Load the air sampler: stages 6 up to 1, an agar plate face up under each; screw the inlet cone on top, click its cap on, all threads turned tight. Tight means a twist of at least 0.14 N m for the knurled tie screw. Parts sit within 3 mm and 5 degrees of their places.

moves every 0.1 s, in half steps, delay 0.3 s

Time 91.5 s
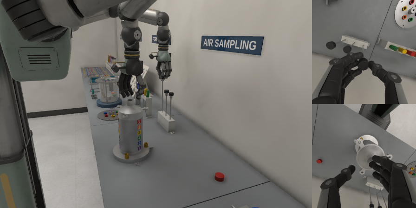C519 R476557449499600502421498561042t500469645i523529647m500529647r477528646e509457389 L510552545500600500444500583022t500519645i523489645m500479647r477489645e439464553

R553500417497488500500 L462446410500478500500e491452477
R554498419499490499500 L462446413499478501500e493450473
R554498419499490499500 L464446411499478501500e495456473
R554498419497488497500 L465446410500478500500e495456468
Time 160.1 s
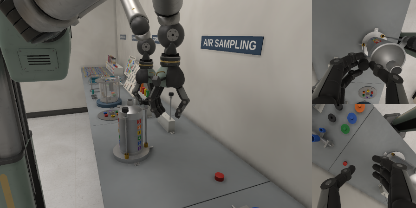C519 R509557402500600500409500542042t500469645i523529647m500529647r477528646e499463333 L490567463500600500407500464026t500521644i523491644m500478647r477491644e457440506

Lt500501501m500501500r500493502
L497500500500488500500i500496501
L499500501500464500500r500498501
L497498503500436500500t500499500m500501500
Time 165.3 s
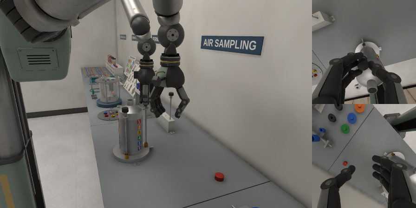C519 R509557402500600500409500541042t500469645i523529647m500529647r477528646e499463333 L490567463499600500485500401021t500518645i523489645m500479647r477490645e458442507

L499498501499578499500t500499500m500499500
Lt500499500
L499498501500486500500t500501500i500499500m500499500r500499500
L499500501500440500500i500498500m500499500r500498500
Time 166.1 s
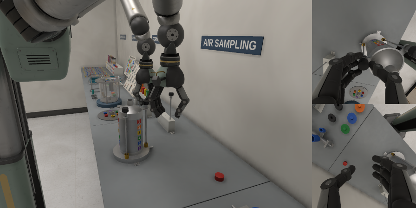C519 R509557402500600500409500541042t500469645i523529647m500529647r477528646e499463333 L490567463500600500419500441025t500521645i523488645m500478647r477489645e457440506

L494498500501386499500t500504499i500492501m500500499r500492501
L494500500500386500500t500501500m500502500r500495501
L497500500500386500500
L499498501500386500500m500501500e507526515
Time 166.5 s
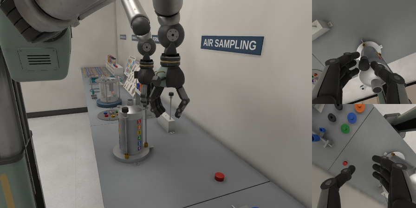C519 R509557402500600500409500541042t500469645i523529647m500529647r477528646e499463333 L490567464500600500491500400035t500526645i523480646m500473647r477480646e459445512

L499498501500386500500
L497500500501386501500
L497500500501386501500
L497498500501388499500e504524513
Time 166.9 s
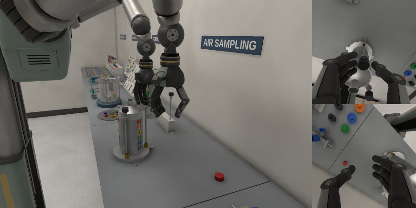C519 R509557402500600500409500541042t500469645i523529647m500529647r477528646e499463333 L490567463500600500570500429035t500527645i523476646m500475647r477475646e460452517

L496498501501388499500
L496498501500386500500
L497500500500388500500e504526510
L499500501500386500500
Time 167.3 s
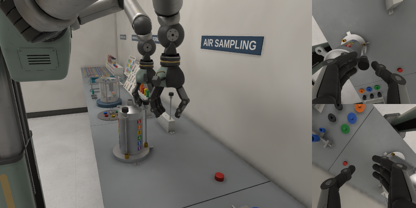C519 R509557402500600500409500541042t500469645i523529647m500529647r477528646e499463333 L490567463500600500600500507034t500527645i523476646m500475647r477475646e461458521

L497500500501388499500
L497498500501388499500e504524507
L497498500500388500500
L496500501500386500500e501504501
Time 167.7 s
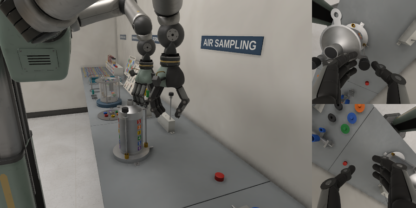C519 R509557402500600500409500541042t500469645i523529647m500529647r477528646e499463333 L490568463500600500559500581034t500527645i523476646m500475647r477475646e462463524

L497500503500386500500e500496497
L499498501500400500500t500497500i500503500m500503500r500503500
L497498500500422500500t500494500i500506500m500507500r500507500e500498500
L497498500500450500500t500491500i500509500m500510500r500510500e499482496
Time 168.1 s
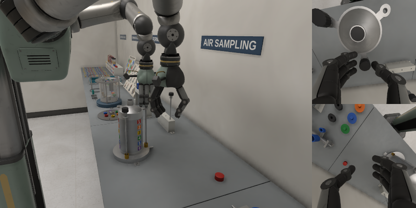C519 R509557402500600500409500541042t500469645i523529647m500529647r477528646e499463333 L490568463500600500477500597034t500527645i523476646m500475647r477475646e463467525

Lt500493500i500504500m500505500r500505500
L496498501500496500500t500501500i500504500m500505500r500505500
Lt500496499i500501500m500503499r500502500
Lt500486495i500506498m500509497r500506498
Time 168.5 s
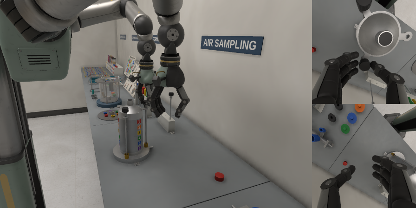C519 R509557402500600500409500541042t500469645i523529647m500529647r477528646e499463333 L490568463500600500426500568025t500523645i523480646m500480647r477481647e463466524

L497500500500514500500t500476490i500510496m500513495r500510496
L497500500500536500500t500476489i500510496m500514495r500510496
L499498499499564499500t500476489i500509497m500518494r500509497e499484493
L500498500499592499500m500520493
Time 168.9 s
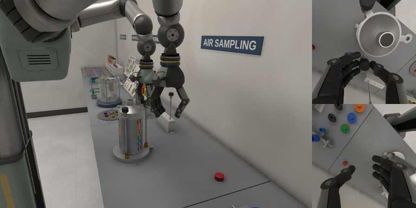C519 R509557402500600500409500541042t500469645i523529647m500529647r477528646e499463333 L490568463500600500425500566022t500521645i523484646m500481647r477486646e462465524

L500498500500610500500
L501498499500616500500m500522493e498472482
L501498499500616500500t500478490i500501500m500522492r500501500
L500498500500616500500
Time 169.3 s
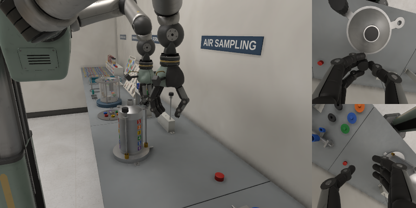C519 R509557402500600500409500541042t500469645i523529647m500529647r477528646e499463333 L490568464500600500462500592020t500517644i523495642m500479647r477496642e462463524

L501498499500614500500e497474480
L501498499500614500500
L500498497500614500500i500501500m500525491e498472476
L501498496499614499500
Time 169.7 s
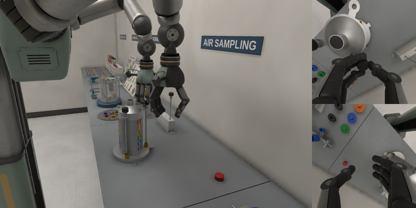C519 R509557402500600500409500542042t500469645i523529647m500529647r477528646e499463333 L490568464500600500546500589020t500517644i523497642m500479647r477498642e461457521

L500498494499612499500e497474472
L499498496499612499500
L497498494499614499500
L496498496499614499500e495474470
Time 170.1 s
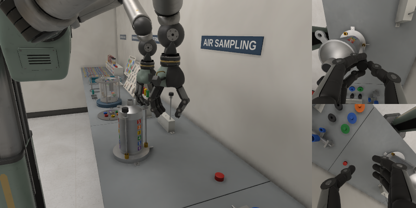C519 R509557402500600500409500542042t500469645i523529647m500529647r477528646e499463333 L491568464499600500598501522020t500516644i523497642m500478647r477498642e461451516

L496498496499614499500
L494498497499614499500
L493498499499614499500e499494493
L493498499499614499500t500481491m500528490r500501499e500502503
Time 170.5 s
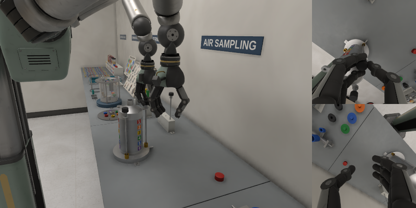C519 R509557402500600500409500541042t500469645i523529647m500529647r477528646e499463333 L491568463499600500580501440020t500515644i523498642m500477648r477498642e459445510

L494498500497614500500e500502503
L494498500497614500500e499500501
L493498501497616500500i500501500m500531488r500502500e500500503
L490498502499614499500
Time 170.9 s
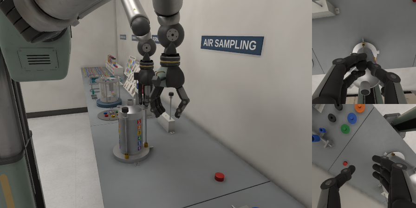C519 R509557402500600500409500541042t500469645i523529647m500529647r477528646e499463333 L490568462500600501507501400020t500514643i523498642m500476648r477498642e459443506

L493498501499600499500t500482491m500532487r500497502
L494498503499580501500
L497498503499552501500t500482492i500501500m500533487r500493504
hold
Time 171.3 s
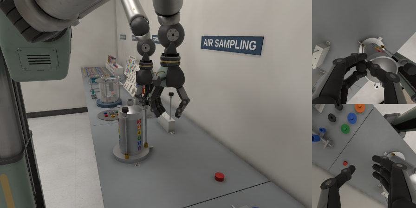C519 R509557402500600500409500542042t500469645i523529647m500529647r477528646e499463333 L490568462500600500429500429019t500513643i523498642m500476648r477503640e458442506

L499498501500506500500
hold
hold
L497500503t500491496m500518495r500496502
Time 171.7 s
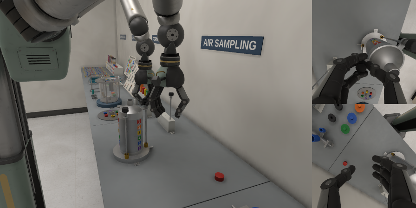C519 R509557402500600500409500541042t500469645i523529647m500529647r477528646e499463333 L489568462500600500407500463019t500513643i523499642m500476648r477505640e457439503

Lt500501500m500501500r500500499
Li500499500m500499500r500499500
hold
Lt500500499i500498500r500497501
L497496500t500501499i500498500m500500499
L497484500t500505500i500494501m500496499r500491502
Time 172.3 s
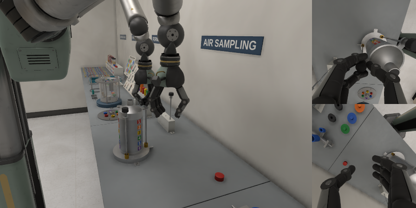C519 R509557402500600500409500541042t500469645i523529647m500529647r477528646e499463333 L489568462500600500407500464023t500515644i523499642m500473649r477505639e457439503

L499472501500498500500t500511501i500484503m500495498r500480505
L503462508500488500500t500514501i500480504m500494498r500471506
L507458518500472500500t500509501i500483503m500498499r500473505
L515472531500442500500i500489502m500501500r500485503
L523492545500416500500i500494501m500503500r500495501
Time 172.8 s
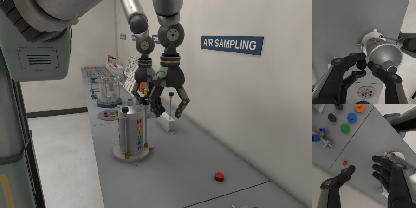C519 R509557402500600500409500541042t500469645i523529647m500529647r477528646e499463333 L489565462500600500407500463030t500519644i523492643m500471648r477497641e456437504

L529502551500404500500m500503500e509542559
L530504552500402500500m500503500
L529502553500400500500m500503499
L527502552503400500500m500503499
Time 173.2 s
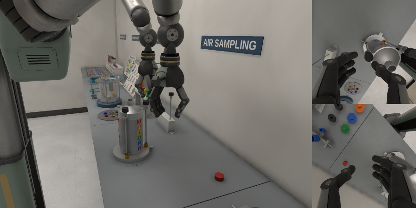C519 R509557402500600500409500542042t500469645i523529647m500529647r477528646e499463333 L493559468500600500430500429040t500527645i523476646m500469647r477473646e453437511

L527502552503400500500m500502500
L527502552501400499500
L529502553501398499500
L530504555500400500500
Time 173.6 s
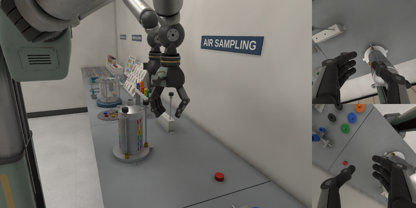C519 R509557402500600500409500541042t500469645i523529647m500529647r477528646e499463333 L500560480500600500499500400037t500528645i523474646m500473646r477473646e454445523

L529502553500402500500e503530520
L527502552503400500500e502524516
L527502552503400500500
L530502552501400499500
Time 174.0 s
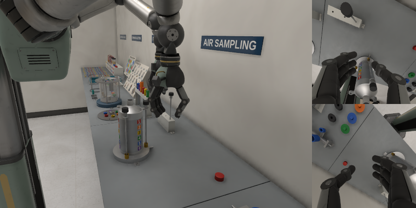C519 R509557402500600500409500541042t500469645i523529647m500529647r477528646e499463333 L507561491500600499568500427036t500528645i523474646m500474647r477473646e454452531

L530502552501400499500
L529502553501400499500
L527502552501402499500
L527504552501402499500
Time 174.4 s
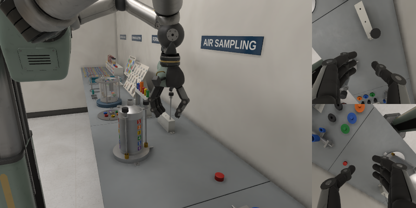C519 R509557402500600500409500541042t500469645i523529647m500529647r477528646e499463333 L514561503500600500600500495036t500528645i523474646m500474647r477473646e454458535

L525506544500414500500e513522493
L517510534500430500500e513516490
L509510520501462499500e510514493
L501512507501488499500
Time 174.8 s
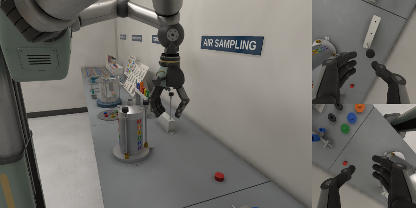C519 R509557402500600500409500541042t500469645i523529647m500529647r477528646e499463333 L521562514500600500576500565036t500528645i523474646m500474647r477473646e455466538

L499508501
hold
hold
L490506499
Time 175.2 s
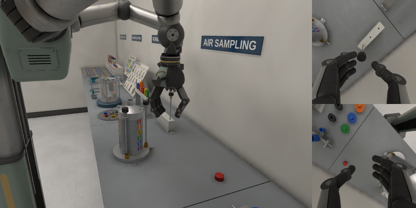C519 R509557402500600500409500541042t500469645i523529647m500529647r477528646e499463333 L524565519500600500550500586036t500528645i523474646m500474647r477473646e456468537

L486516497
L487526499
L492530500t500499500i500501500m500502500r500501500
L493526501t500495500i500504500m500505500r500504500
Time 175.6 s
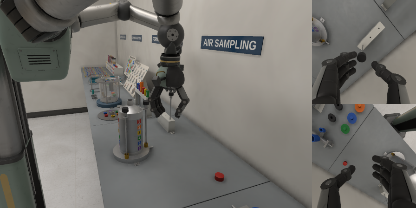C519 R509557402500600500409500541042t500469645i523529647m500529647r477528646e499463333 L524566519500600500550500586036t500528645i523474646m500474647r477473646e456469537

L496514501t500492500i500508500m500508500r500508500
L499504501t500489500i500510500m500510500r500510500
L497500500t500496500i500504500m500505500r500509500
Lt500501500i500504500m500500499r500504500
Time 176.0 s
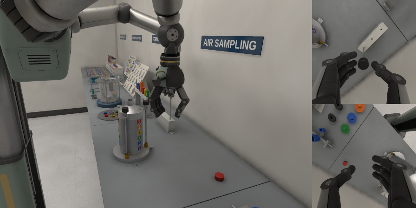C519 R509557402500600500409500541042t500469645i523529647m500529647r477528646e499463333 L522572519500600500550500586033t500527645i523475646m500475647r477474646e456472538

Lt500499499i500499500m500503499r500499500
Lt500488496i500504499m500507498r500502499
Lt500479492i500509497m500512497r500508497
L497496500t500476490i500511496m500515495r500510496
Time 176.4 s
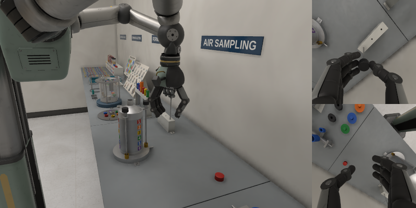C519 R509557402500600500409500541042t500469645i523529647m500529647r477528646e499463333 L522573519500600500550500586025t500522645i523483646m500480647r477484646e456472538

L497484500t500484494i500506498m500513496r500505498
L499464501t500490496i500501500r500501500
L499434501t500494498i500497502m500514497r500498502
L494410500t500496499r500497502
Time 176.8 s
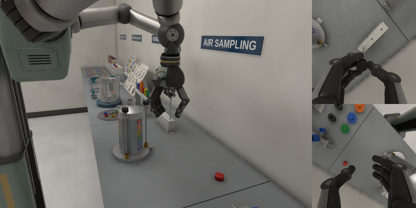C519 R509557402500600500409500541042t500469645i523529647m500529647r477528646e499463333 L522573519500600500550500586021t500515643i523492643m500476648r477491643e456473538

L483402489t500496498i500497501m500513497r500497501e484444496
L469408475t500496498m500512497e479434493
L450420462t500496498i500498500m500511497r500498500e470434499
L434430450i500498501e465444505
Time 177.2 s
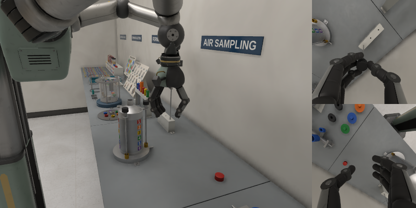C519 R509557402500600500409500541042t500469645i523529647m500529647r477528646e499463333 L522557519500600500550500586022t500516645i523490645m500477648r477489645e454465539

L429436444m500511497e465442499
L430438446499498501500t500496499r500499501e466446498
L430436446e465446493
L429436444e462444488
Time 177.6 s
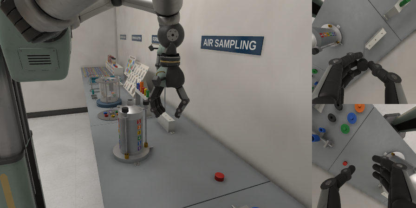C519 R509557402500600500409500541042t500469645i523529647m500529647r477528646e499463333 L511541509501600500551499586022t500518644i523488645m500478648r477487645e446451540

L430436443e464452488
L430436443e463452483
L431438444500498500500e462450479
L430438443e463456481
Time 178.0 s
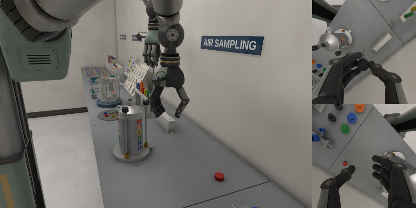C519 R509557402500600500409500541042t500469645i523529647m500529647r477528646e499463333 L495527497500600500550500587022t500519645i523487646m500479648r477486646e437438539

L427446440e469468486
L423456439e476478490
L421472437e486484492
L426490441e494490492
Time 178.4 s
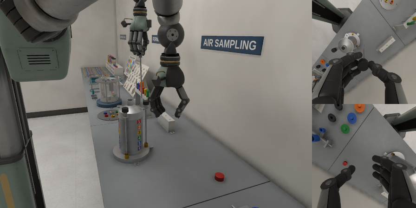C519 R509557402500600500409500541042t500469645i523529647m500529647r477528646e499463333 L480514484501600501549499587022t500519645i523487646m500479648r477486646e427428536

L444504457
L466512472
L483516486
L493520496
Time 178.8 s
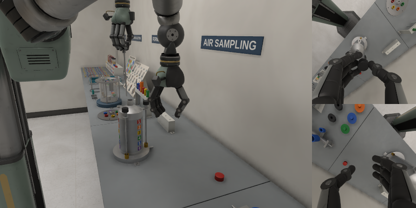C519 R509557402500600500409500541042t500469645i523529647m500529647r477528646e499463333 L464509471501600501549499587022t500519645i523487646m500479648r477486646e423423534

L497518500499500501500
L497514500
hold
L496502501
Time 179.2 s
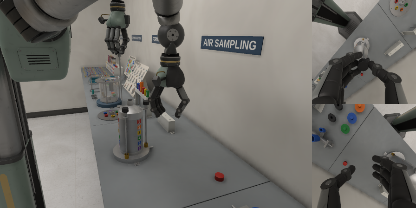C519 R509557402500600500409500541042t500469645i523529647m500529647r477528646e499463333 L461513468500600501549499587022t500519645i523487646m500479648r477486646e425424534

hold
hold
hold
L496500501
L490502502
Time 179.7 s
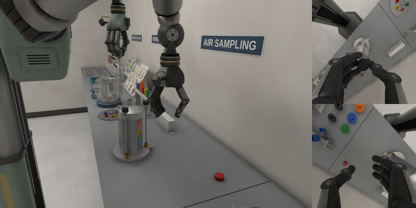C519 R509557402500600500409500541042t500469645i523529647m500529647r477528646e499463333 L461515468500600500549500587022t500519645i523487646m500479648r477486646e426425534

L487504502
L487504502497500500500
L489506500
L490508502
L493508501
